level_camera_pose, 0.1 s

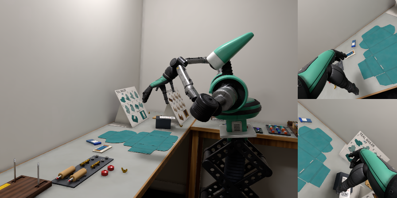R 120 194 1915, 0 100 0, -97 0 23, 79, tips 15 -12 123, 17 106 124, 4 59 109, -13 63 114, -26 77 109. L 48 211 1469, 0 100 0, 97 0 -23, 96, tips 15 12 123, 21 -106 124, 4 -106 125, -12 -107 122, -28 -104 102. Base. Camera 1292, 1 14 99, 100 -5 0
R530548729500600500403500523079t500500500i500500500m500500500r500500500l500500500 L512553617500600500597500477096t500500500i500500500m500500500r500500500l500500500 B500500500

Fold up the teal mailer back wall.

R530549729500600500403500523071i498500500m502484466r503477453l505462452
